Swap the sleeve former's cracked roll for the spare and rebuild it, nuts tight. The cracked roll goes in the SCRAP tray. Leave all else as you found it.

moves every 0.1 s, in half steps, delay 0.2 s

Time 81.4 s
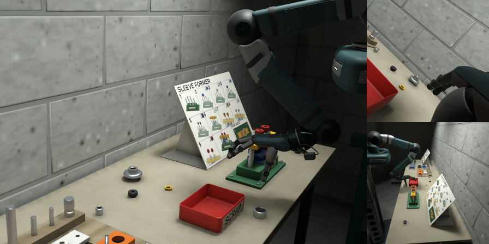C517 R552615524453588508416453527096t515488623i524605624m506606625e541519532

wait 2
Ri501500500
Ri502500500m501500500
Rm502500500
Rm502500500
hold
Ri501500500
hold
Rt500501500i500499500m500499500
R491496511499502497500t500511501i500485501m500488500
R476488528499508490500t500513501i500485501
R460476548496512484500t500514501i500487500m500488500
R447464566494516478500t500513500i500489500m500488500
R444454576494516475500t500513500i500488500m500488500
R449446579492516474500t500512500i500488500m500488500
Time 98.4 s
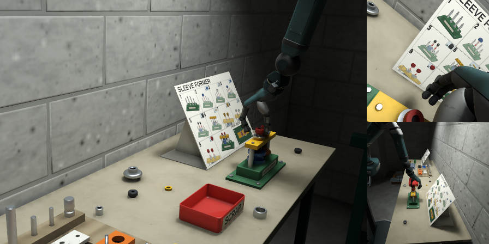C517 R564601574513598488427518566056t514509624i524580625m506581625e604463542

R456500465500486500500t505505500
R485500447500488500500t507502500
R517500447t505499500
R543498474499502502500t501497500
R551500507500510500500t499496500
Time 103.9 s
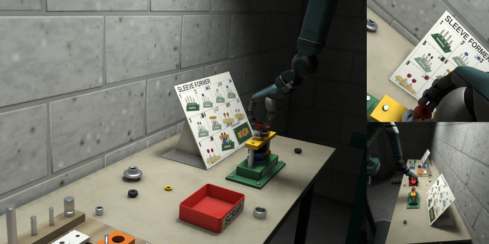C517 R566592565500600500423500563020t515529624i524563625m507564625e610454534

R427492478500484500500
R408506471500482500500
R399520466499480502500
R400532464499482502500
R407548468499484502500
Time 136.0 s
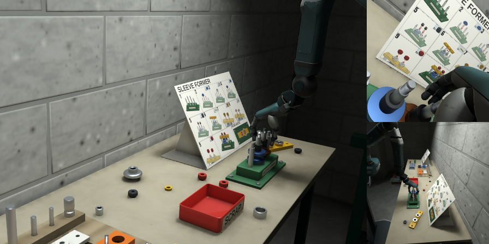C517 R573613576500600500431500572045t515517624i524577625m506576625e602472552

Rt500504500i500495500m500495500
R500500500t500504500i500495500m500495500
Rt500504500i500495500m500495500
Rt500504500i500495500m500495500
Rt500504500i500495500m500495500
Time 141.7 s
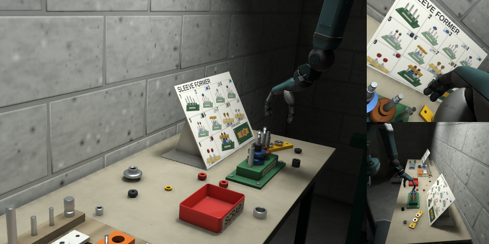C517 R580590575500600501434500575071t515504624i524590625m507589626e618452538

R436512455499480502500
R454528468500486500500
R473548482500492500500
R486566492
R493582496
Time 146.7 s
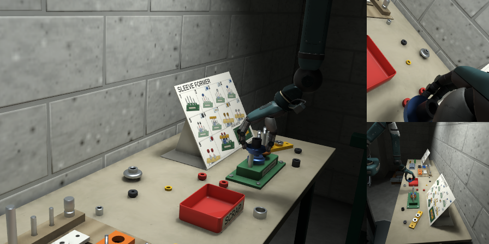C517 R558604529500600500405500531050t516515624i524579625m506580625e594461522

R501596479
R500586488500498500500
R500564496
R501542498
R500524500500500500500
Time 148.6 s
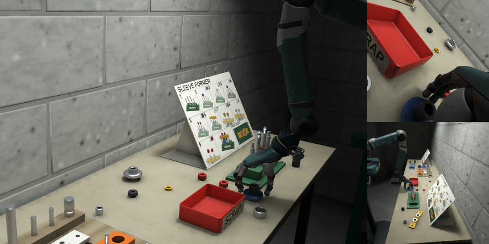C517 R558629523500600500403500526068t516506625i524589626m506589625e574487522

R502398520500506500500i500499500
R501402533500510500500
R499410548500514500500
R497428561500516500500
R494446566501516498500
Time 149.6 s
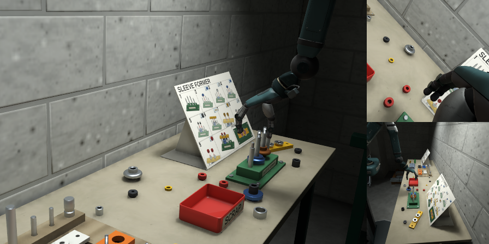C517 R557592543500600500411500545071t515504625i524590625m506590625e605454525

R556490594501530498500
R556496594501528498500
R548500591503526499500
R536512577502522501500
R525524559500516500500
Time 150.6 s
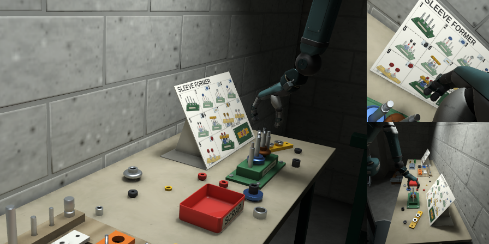C517 R573598576500600500431500572071t515504625i524590625m506590625e609460544

R500508500
hold
hold
R500516500t500504500i500495500m500495500
R500534500
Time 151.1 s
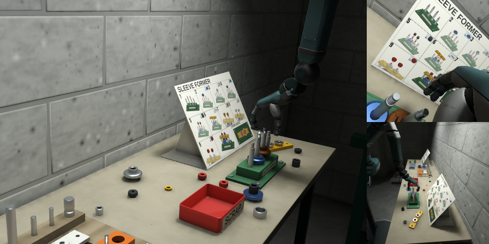C517 R573602577500600500431500572071t515504625i524590625m506590625e607463546

R500544500i500495500m500495500
R500546500t500503500i500495500m500495500
R501544498t500503500i500495500m500495500
R500538500t500503500i500495500m500495500
R500528500t500504500i500495500m500495500
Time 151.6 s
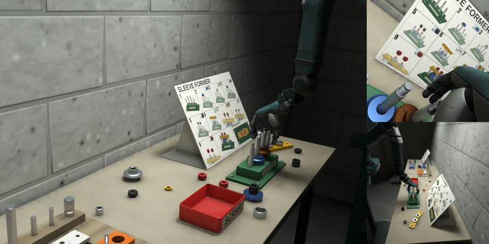C517 R573613577500600500431500572058t515509625i524581625m506582625e602472552

R500520500t500504500i500495500m500495500
R501512498t500504500i500495500m500495500
Rt500504500i500495500m500495500
R500500500t500504500i500495500m500495500
Rt500505500i500495500m500495500
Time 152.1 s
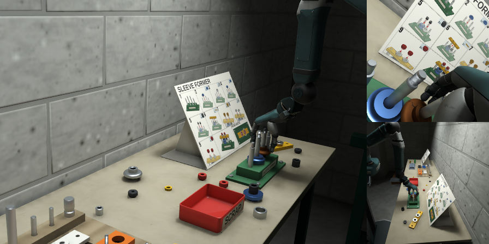C517 R573617576500600500431500572045t515514625i524574625m506574625e599477554

Rt500505500i500495500m500495500
Rt500505500i500494500m500495500
Rt500505500i500494500m500495500
Rt500506500i500494500m500495500
Rt500506500i500499500m500495500
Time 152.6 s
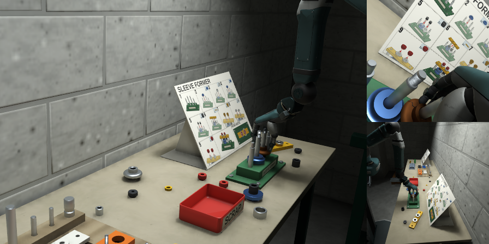C517 R573617576500600500431500572030t515521625i524566626m506567626e600477554

Rt500506500m501500500
Rt500506499
Rt501511497i499491498m500493497
Rt502522493i498484496m499486495
Rt503530488i497480493m499481492
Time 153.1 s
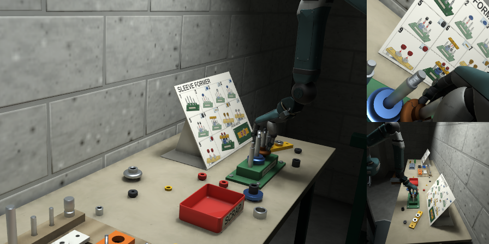C517 R573617577500600500431500572022t516528624i525564626m506565626e600477554

Rt503531488
R501498498t503532487
R501488498
R501474498
R501452498
R501434498
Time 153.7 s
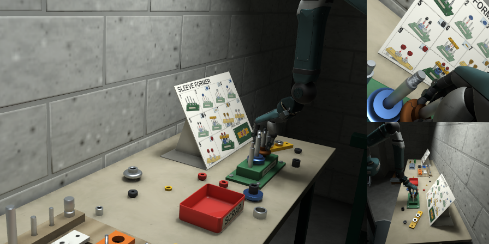C517 R573617577500600500431500572020t515528624i525563626m507564626e600476554

R500414500
R500398500
R499396497
R497408494
R490432485500496500500
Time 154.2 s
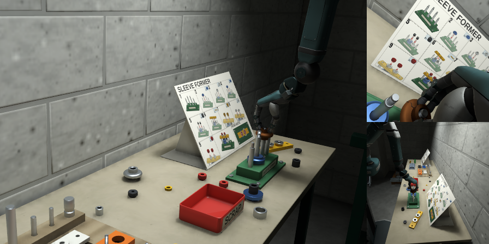C517 R573596577500600500431500572020t515528624i525563626m507564626e613456540

R481454473500492500500
R470474452500486500500t505531487m499482492
R458486433498480499500
R451494418498474499500
R445498409500472500500
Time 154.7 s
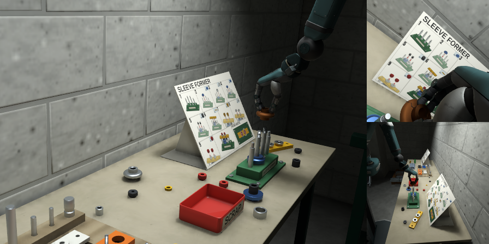C517 R569583569500600500426500567020t515528624i525562626m507564626e618448529

R443500408500470500500
R442498405500470500500
R440498404499470502500
R441498403499472502500
R441498403499472502500
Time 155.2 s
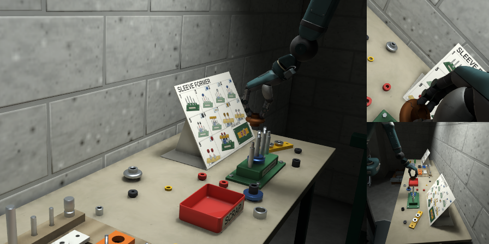C517 R556582546501600500411500545021t516528624i526562626m508564626e613448520

R441500403499472502500
R441500403499472502500t505532487
R442502401498472499500
R443510404498474499500
R447522406499476502500
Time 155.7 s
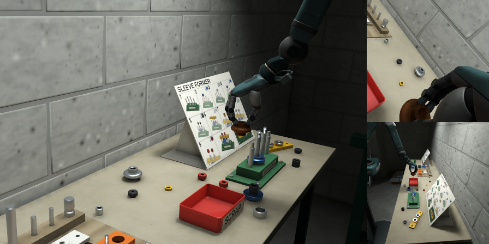C517 R542582523500600500402500522021t516528624i526562626m508564626e606450511

R450540412499478502500
R454556421499482502500
R463572436499486502500
R473582451499490502500
R484580468499494502500
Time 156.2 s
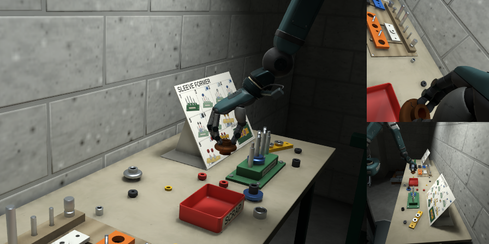C517 R530590503500600500400500503021t517528624i526563626m508563626e595457504

R492568482
R498550492
R499532497500500500500
R501516498
hold
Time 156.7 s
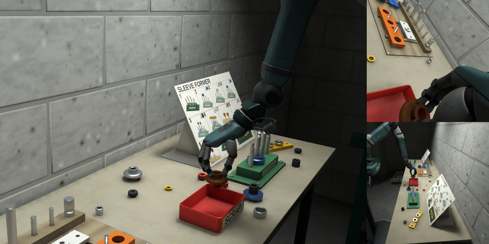C517 R526610496500600500400500498021t517528624i526563626m508563626e580473501

R500498500
hold
R500500500
R500516500
R500536500502498501500
R500554500
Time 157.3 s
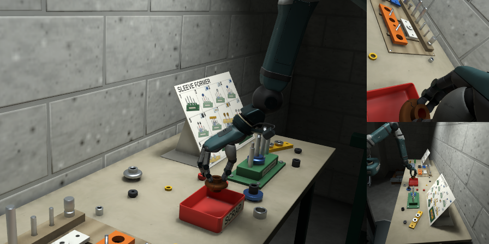C517 R526612496500600500400500498021t517528624i526563626m508563626e579475501

R500562500
R502552501
R502536501
R502522501
R500514500
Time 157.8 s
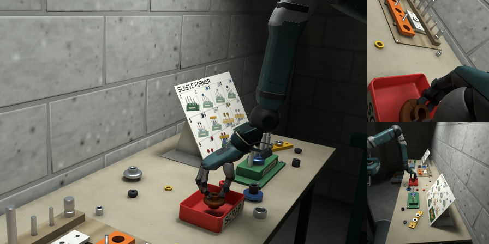C517 R526625496500600500400500497021t517528624i526563626m508563626e572487501

R500506500
hold
R502498501
hold
hold
R500498500
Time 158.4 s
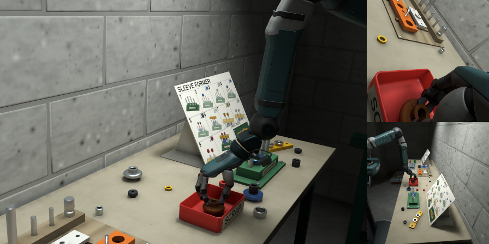C517 R526628496500600500400500497021t517528624i526563626m508563626e571489501

R500500500t502517495i498491497m499491496
Rt500501500i500499500m500499500
R500500500t500498500i500502500m500502500
Rt500497500i500504500m500504500
R502492501t499492499i500511499m500511499
R502476501t499484499i499518499m499517499
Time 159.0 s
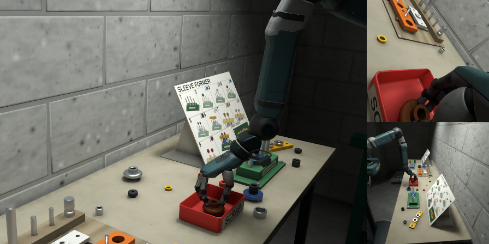C517 R526629496500600500400500497026t517524625i526565626m508566626e571489501

R499460502t499489500i498513500m499513500
R492448505500502500500t499495500m499506500
R485450514500504500500t499501500
R471462525500506500500i500499500
R453476540500508500500
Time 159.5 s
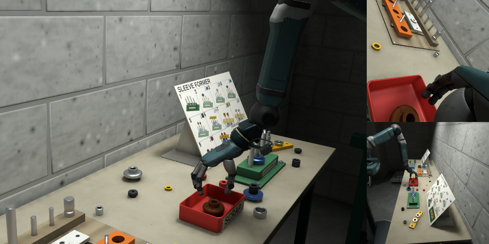C517 R525619497500600500400500498054t516512624i524581626m507581625e575481502

R438490554500512500500
R427496564500514500500
R424500569500512500500
R423498571500512500500
R423500571500512500500
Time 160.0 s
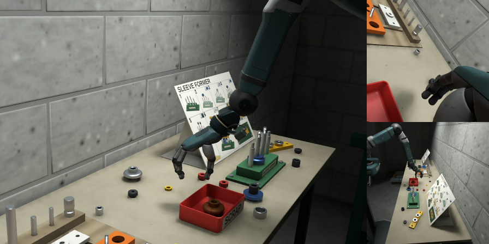C517 R508616510500600500400500508052t515513624i524580625m506581625e574483509

R423500571502510501500
R423500571502510501500
R423498571501510503500
R423498568501510503500
R424500569502508501500
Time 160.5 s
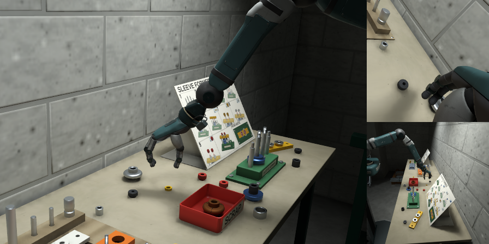C517 R490616526501600500401501517052t515513624i524580625m506581625e571491515

R425500567500508500500
R435506559
R450516545501504503500
R468524530501504503500
R484528516
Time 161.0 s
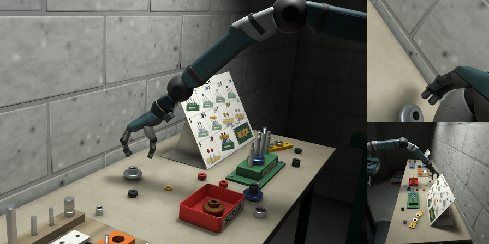C517 R470617543501600500403501524052t515513624i524580625m506581625e567511523

R494522506
R499512502
hold
hold
hold
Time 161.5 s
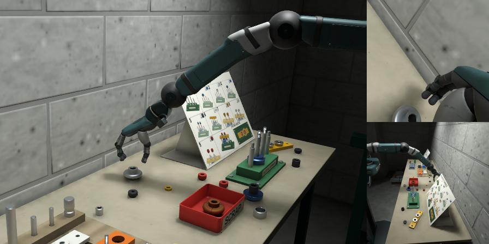C517 R468622545500600500403500525052t515513624i524580625m506581625e566518524

R500514500t500505500i500495500m500495500
R502526501
R502534501i500495500m500495500
R499530502t500504500i500495500m500495500
R500524500i500495500m500495500
R500516500t500503500i500495500m500495500
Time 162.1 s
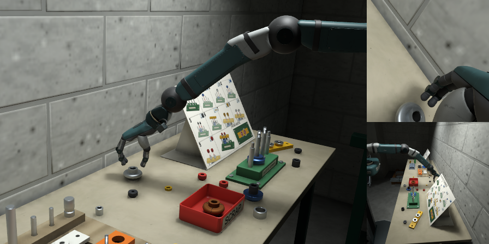C517 R468627545500600500403500525042t515518624i524575625m506575625e566524524

R500508500t500503500i500494500m500495500
Rt500504500i500494500m500495500
Rt500504500i500494500m500495500
Rt500504500i500499500m500495500
Rt500504500m500495500
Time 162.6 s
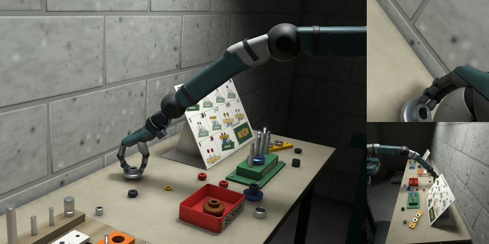C517 R468630545500600500403500525029t515523624i524567626m506567625e566526524

Rt500501500m500500499
Rt500510497i499492498m500494497
Rt501520494i498487496m499490495
Rt501518495i498489497m499490496
Rt502520494i498489497m499489496
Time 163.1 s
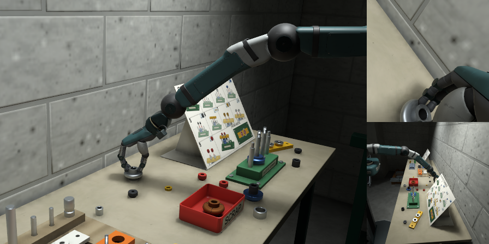C517 R468630545500600500403500525023t515527624i524564625m506565625e566526524

R500496500
R500488500t502522493i498488496
R500474500m500489496
R502454501t502524492i498487496
R503434502t502527490i498486495m500487494
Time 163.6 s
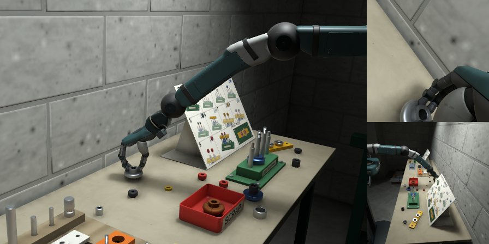C517 R468628545500600500403500525022t516527624i524563625m505564625e566524524

R508416502t503530489i497484495m500486494
R514402504i497484494
R528400507500502500500
R541402513498504499500
R557412518498506499500
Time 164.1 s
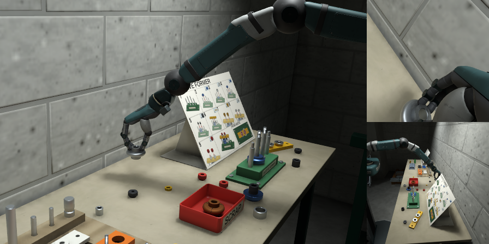C517 R471607546499600500403499526021t516527624i524563625m506563625e569502524

R571424521499506497500
R583440524499508497500
R590452528500508500500
R597466529500510500500
R601478530499510497500
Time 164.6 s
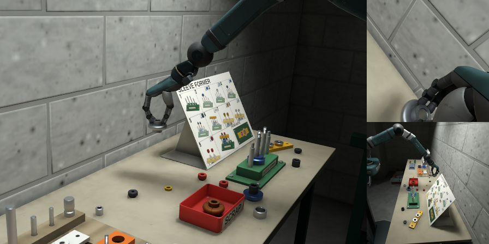C517 R487590551499600500405499531021t516527624i524563625m506563625e578482525

R601488530499512497500
R603494531499512497500
R603498531499514497500
R603498533500514500500
R603498533500514500500
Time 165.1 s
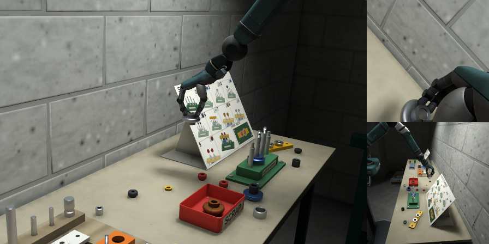C517 R513586558500600500409500540021t516527624i524563625m506563625e591466527

R604500532499516497500
R603500531499516497500
R602500532501518498500
R602498532500518500500
R604498532500520500500
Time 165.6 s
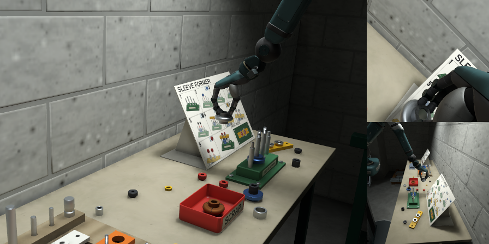C517 R541586567499600500416499554021t516527624i524563625m506563625e604457531

R604498532499520497500
R602500532499522497500
R588502529501520498500
R570506523501516498500
R545512518501510498500
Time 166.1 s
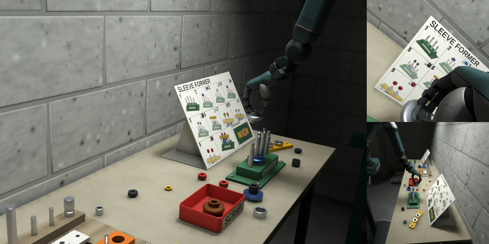C517 R564586574500600500426500568021t516527624i524563625m506563625e613453534

R526516511501506498500
hold
R505502503
hold
Rt502530489
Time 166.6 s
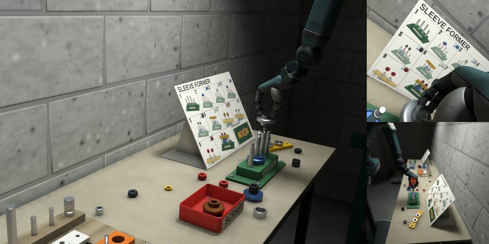C517 R573589577500600500431500572021t516527624i524563625m506563625e615453538

R500500500
R500508500
R500514500500502500500
R500520500
R500522500
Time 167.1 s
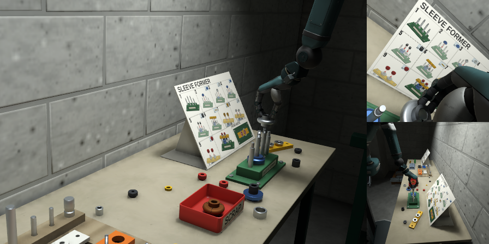C517 R573591577500600500431500572021t515527624i524563625m506563625e614454539

R500524500500500500500
R500524500
R500528500
R500534500
R501546498
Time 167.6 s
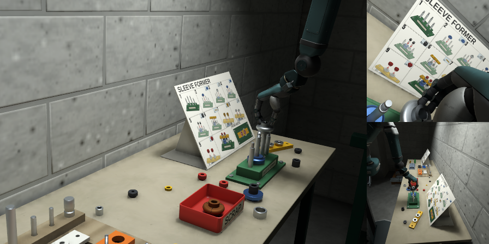C517 R573597577500600500431500573021t515527624i524563625m506563625e611458542

R500554500
R500556500
R500552500
R500542500
R501532498
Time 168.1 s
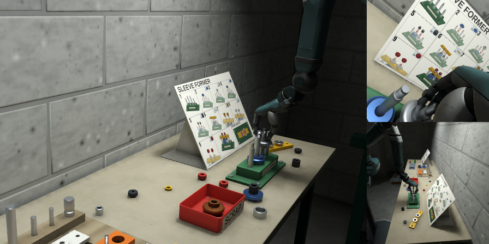C517 R573612577500600500431500573021t515527624i524563625m506563625e602471551

R500520500
R500512500
hold
R500500500
hold
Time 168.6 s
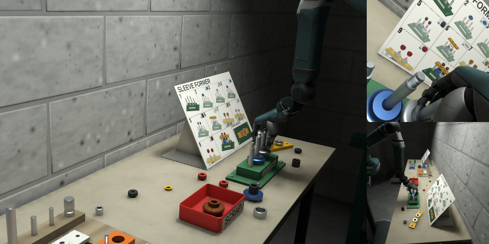C517 R573617577500600500431500573021t515527624i524563625m506563625e600477554

hold
R500502500t500516495i498492497m500493497
Rt500499500i500499500m500499500
Rt500498500i500502500m500502500
R500500500t500496500i500504500m500504500
R501486498t500492500i500511500m500511500
R501466498t500479500i500524500m500523500
R501440498t500475500i500528500m500528500
R500422500m500520500
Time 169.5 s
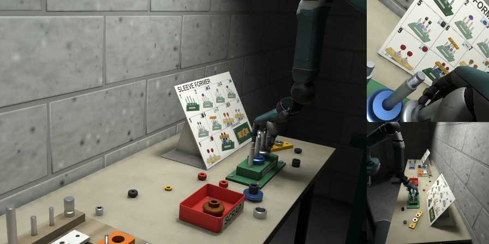C517 R573615577500600500431500573037t515520624i525571626m506572625e601474553

R500412500t500491500
R501414498i499502500
R497432489498498499500
R493452477498494499500
R484472456500488500500
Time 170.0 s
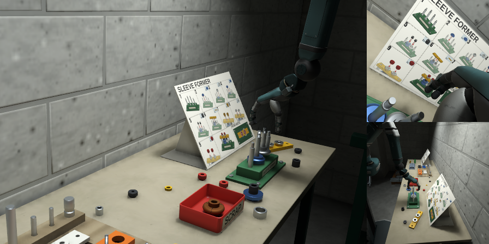C517 R573595576500600500431500573084t515497624i524596626m506596626e612456540

R476486435500482500500
R462494422500478500500
R452500416500474500500
R445504412500472500500
R446510410498472499500
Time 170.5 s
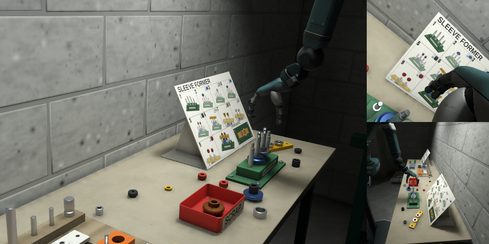C517 R567590562500600500421500562084t515497625i524596626m506596626e611452531

R454516412498474499500
R466522420499476502500
R482522432499482502500
R495524441497486501500
R502536438497486501500
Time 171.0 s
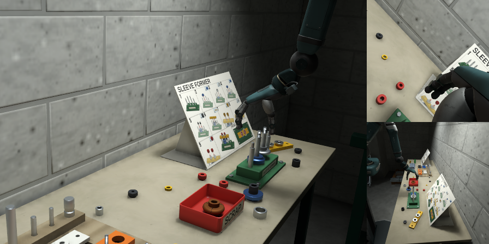C517 R557593541500600501409500542084t515497625i524596626m506596626e602455523

R505554433500482500500
R504574438500484500500
R501584447500486500500
R500584465499492502500
R501574479499496502500
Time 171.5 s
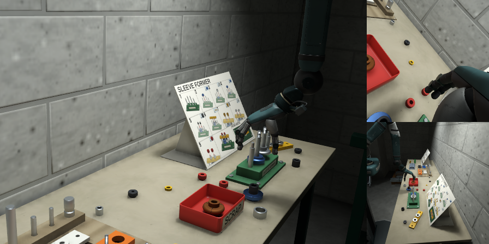C517 R558607526501600500404501529084t515497625i524596626m506596626e586468521

R499556490500498500500
R500536496
R499518497
hold
R500500500
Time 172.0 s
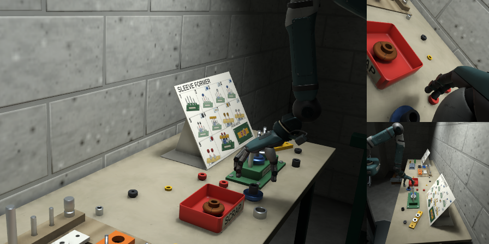C517 R558622522500600500403501526084t515497625i524596626m506596626e577482521

hold
R500502500500500500500t500504500i500496500m500495500
R500514500
R499526502t500504500i500496500m501495500
R499534502t500504500i500496500m501495500
R499536502t500504500i500496500m500495500
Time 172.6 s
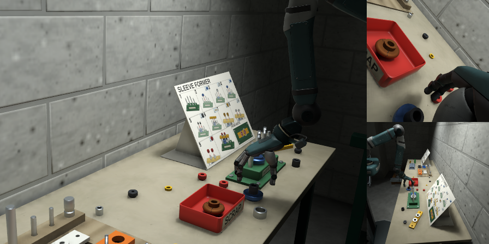C517 R558625522500600500403500526076t515501625i524592626m506591626e575485522

R500534500t500504500i500496500m500495500
R500530500t500504500i500496500m500495500
R500524500t500504500i500496500m500495500
R500518500t500504500i500496500m500495500
Rt500504500i500496500m500495500
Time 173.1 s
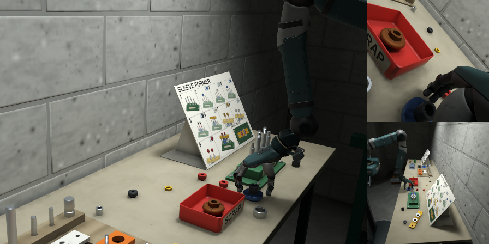C517 R558633522500600500403500526063t515507625i524586626m507584626e571494523

Rt500504500i500496500m500499500
R502500501t500504500i500495500
Rt500504500i500495500
Rt500504500i500500499
Ri500498499m500497499
Rt500514498i499493499m500492498
